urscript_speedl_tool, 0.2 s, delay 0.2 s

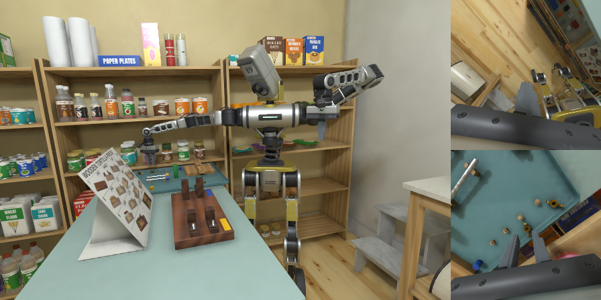R -498 369 1471, 1 100 0, -97 1 25, 24. L 373 151 911, 0 100 0, -77 0 63, 0. Base. Camera 439, -1 20 98, 100 4 0

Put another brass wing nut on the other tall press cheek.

speedl(in_tool([0.000, 0.000, 0.000, 0.00, 0.00, 0.00]), a=5) # right
rq_move(200) # right
speedl(in_tool([0.000, 0.000, 0.000, 0.00, 0.00, 0.00]), a=5) # left
rq_move(255) # left
set_base([0.000, 0.000, 0.00])
